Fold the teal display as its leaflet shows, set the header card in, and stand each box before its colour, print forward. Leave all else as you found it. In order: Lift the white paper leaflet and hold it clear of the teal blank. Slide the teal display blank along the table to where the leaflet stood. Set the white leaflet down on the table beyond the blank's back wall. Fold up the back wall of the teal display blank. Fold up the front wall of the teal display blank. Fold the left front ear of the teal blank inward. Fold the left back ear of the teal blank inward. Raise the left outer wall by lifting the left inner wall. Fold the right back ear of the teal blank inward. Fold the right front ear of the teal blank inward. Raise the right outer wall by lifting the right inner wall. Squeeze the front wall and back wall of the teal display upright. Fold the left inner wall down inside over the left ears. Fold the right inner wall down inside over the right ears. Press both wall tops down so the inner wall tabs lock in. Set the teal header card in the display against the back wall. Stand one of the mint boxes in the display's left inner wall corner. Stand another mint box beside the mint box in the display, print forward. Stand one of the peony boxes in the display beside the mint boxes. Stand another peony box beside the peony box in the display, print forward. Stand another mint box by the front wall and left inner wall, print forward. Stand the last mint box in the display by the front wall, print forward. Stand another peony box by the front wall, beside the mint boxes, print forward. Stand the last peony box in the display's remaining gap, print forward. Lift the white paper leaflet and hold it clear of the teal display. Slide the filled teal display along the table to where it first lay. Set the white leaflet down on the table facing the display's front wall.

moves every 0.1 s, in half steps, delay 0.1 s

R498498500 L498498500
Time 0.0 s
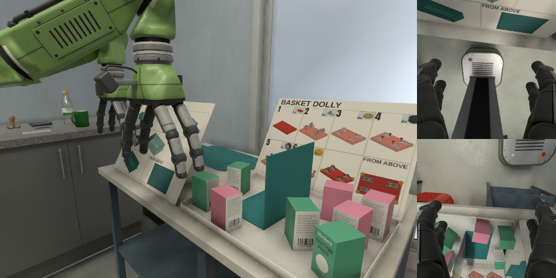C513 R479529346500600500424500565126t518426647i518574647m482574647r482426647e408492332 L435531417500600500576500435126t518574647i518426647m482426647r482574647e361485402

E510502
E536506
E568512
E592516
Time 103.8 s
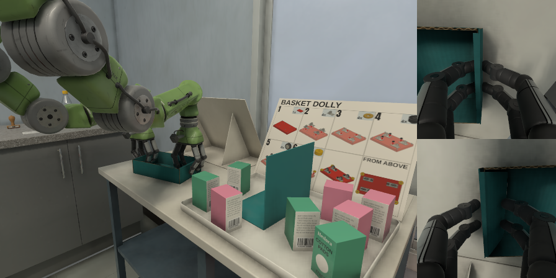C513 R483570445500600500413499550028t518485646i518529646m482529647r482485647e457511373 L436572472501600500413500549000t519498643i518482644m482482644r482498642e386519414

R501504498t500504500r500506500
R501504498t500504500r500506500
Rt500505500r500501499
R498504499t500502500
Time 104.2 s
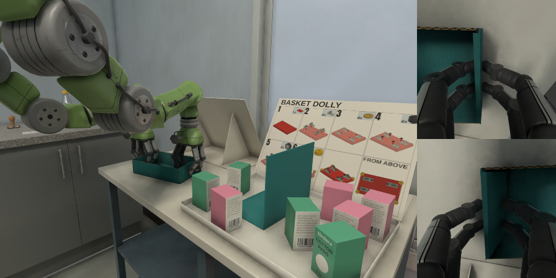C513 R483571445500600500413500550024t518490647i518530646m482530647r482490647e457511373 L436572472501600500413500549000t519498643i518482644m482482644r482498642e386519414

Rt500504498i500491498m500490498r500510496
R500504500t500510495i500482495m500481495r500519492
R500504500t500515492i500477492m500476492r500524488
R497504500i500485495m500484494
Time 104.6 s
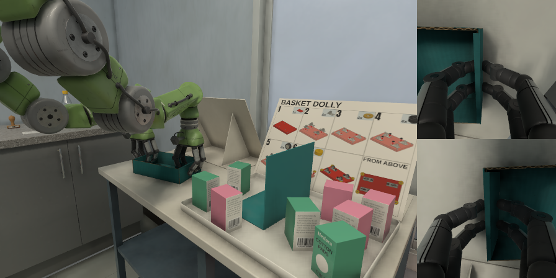C513 R484572445500600500413500550010t518493645i518519644m482520645r482494645e457511373 L436572472500600500413500549000t519498643i518482644m482482644r482498643e386519414

Ri500489497m500487496
R493504502t500510495i500492498m500491497r500519490
R492506504i500495499r500517491
R490508503m500494498
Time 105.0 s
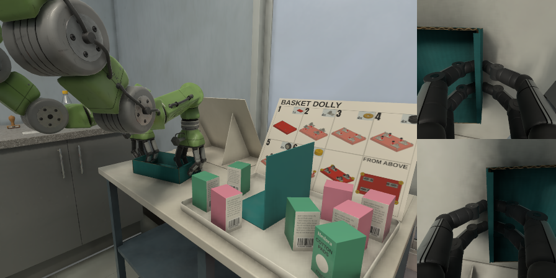C513 R484572444500600500413500550002t518496643i518514643m482515643r482497644e457511373 L436572472500600501413500549000t519499643i518482644m482482644r482499643e386519414

R490512503
R490516503
R490518503t500508496i500492497m500491497
hold
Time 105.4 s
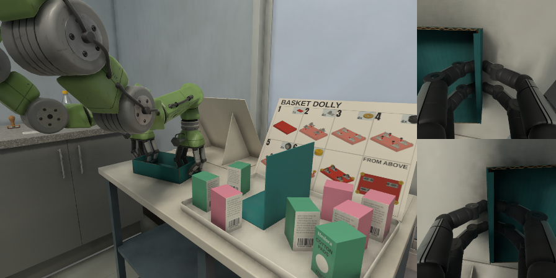C513 R484573445500600501413500550002t518497643i518514643m482515643r482497643e457511373 L436572472500600501413500549000t519499643i518482644m482482644r482499643e386519414

R490514503
R490512503
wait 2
Rt500504499i500496499m500495499r500508497 Lt500493496i500512496m500512496r500488493
Rt500501500i500499500m500499500r500501500 Lt501500500i500501500m500501500r500499500
Rt500499500i500501500m500501500r500499500 Lt500501500i500499500m500499500r500501500
Rt500499499i500502500m500502500 Lt500501500i500499500m500499500r500501500
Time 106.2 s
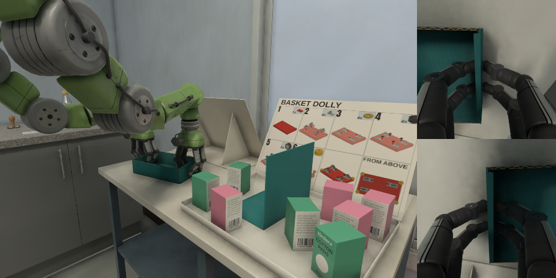C513 R484573445500600501413500550003t518495644i518514643m482515643r482495644e457511373 L436572472500600501413500549003t519500643i518481644m482481644r482500643e386519414

Rt500499499i500503500m500503500r500500499 Lt500501500i500498500m500498500r500501500
Rt500499499i500503500m500503500r500499499 Lt500502500i500497500m500497500r500502500
Rt500490502i500507502m500507502r500489501 Lt500515501i500490501m500490501r500515501
Rt500486503i500507503m500507503r500485502 Lt499521502i500491502m500491502r500521502
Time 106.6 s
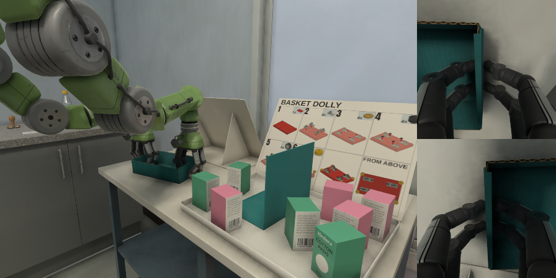C513 R483574445500600500413500550010t518492643i518517643m482518643r482492644e457512373 L436574472500600500413500549009t519503644i518478644m482478644r482503644e386519413

Ri500505503r500487502 Lt499516502i500494502m500494502r500517502
Rt500495501m500501501r500494501 Lt500506501i500499501m500499501r500508501
R501490498i500499501m500499501 L505490496i500502501m500502501r500501501
R501472498i500497501m500497501r500500501 L513474492i500503501m500503501r500500501
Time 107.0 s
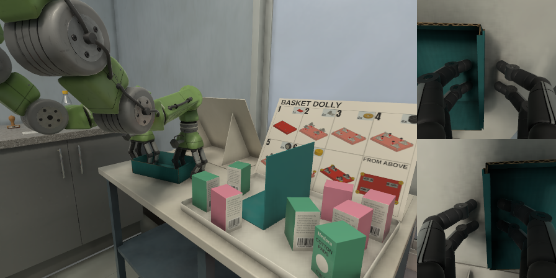C513 R483574445500600500413500550028t518479646i518523646m482523646r482479646e457512373 L436574471500600500413500549034t518521646i518471646m482471646r482521646e386519413

R500456497 L514458491i500504500m500504500
R498446496 L506446492i500504500m500504500
R500448497 L500448497i500505500m500504500
R502458497 L496458499i500504500m500504500
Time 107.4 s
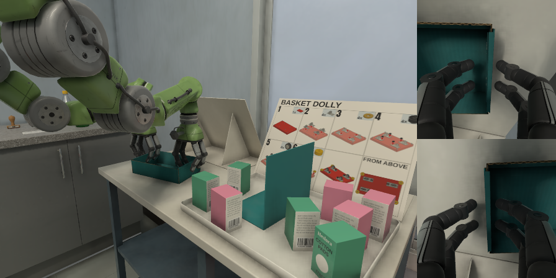C513 R483564445500600501413500550026t518479646i518521647m482521647r482479647e457510373 L438564470500600500413500549030t519521646i518475647m482476647r482521647e387516414

R502472497 L496472502
R501486498 L497486500
hold
hold
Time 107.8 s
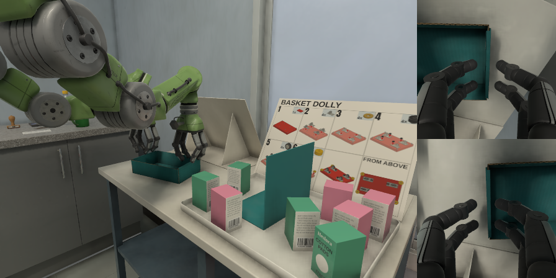C513 R484559445500600500413500550026t518479646i518521647m482521647r482479647e457509373 L438559471500600500413500549026t519521646i518479647m482479647r482521647e387515415

hold
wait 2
R498498496
hold
hold
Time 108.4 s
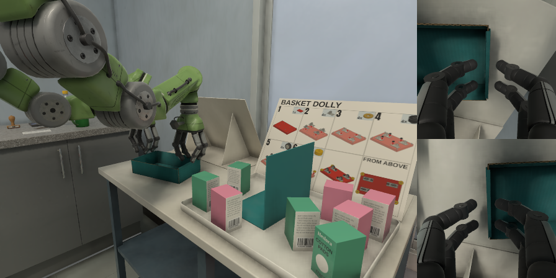C513 R484559445500600500413500550026t518479646i518521647m482521647r482479647e457509373 L438559471500600500413500549026t519521646i518479647m482479647r482521647e387515415

hold
Rt500504500i500495500m500495500r500505500 Lt500496501i500505500m500505500r500495500
hold
Rt500504500i500494500m500494500r500505500 Lt500496500i500505500m500505500r500495500
Rt500504501i500494500m500494500r500505500 Lt500494500i500505500m500505500r500495500
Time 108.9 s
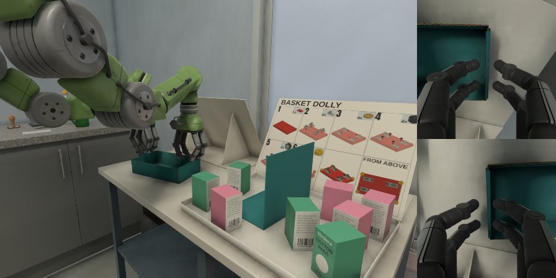C513 R484559445500600500413500550017t518483646i518516647m482516647r482484647e457509373 L438559471500600500413500549018t519517647i518483647m482483647r482517647e387515415

Rt500504501i500494500m500494500r500505500 Li500505500m500505500r500495500
Rt500505500i500494500m500494500r500505500 Lt500495500i500505500m500505500r500495500
Rt500506500i500494500m500494500r500506500 Lt500495500i500505500m500505500r500495500
Rt500506500i500494500m500494500r500506500 Lt500495500i500505500m500505500r500495500
